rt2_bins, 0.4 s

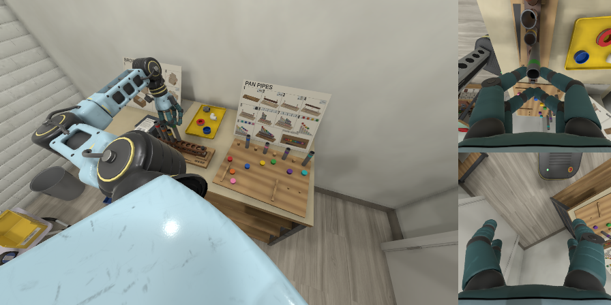R 365 -262 406, 0 0 -100, 0 100 0, 112, tips 19 -66 131, 19 66 131, -19 66 131, -19 -66 131. L 226 606 207, 9 -19 -98, 84 55 -4, 13, tips 19 13 130, 19 -17 131, -19 -6 127, -19 4 127. Base. Head 52 53. Camera 97 60 661, 37 48 -80, 79 -61 0

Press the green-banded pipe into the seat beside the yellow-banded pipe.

0 128 128 128 128 128 128 0 128 128 128 128 128 128 128 128 128 128 128 128 125 128 119 128 128 128 255 128 128 128 128 128 128 128 128 128 128 128 128 128 128 128 128 128
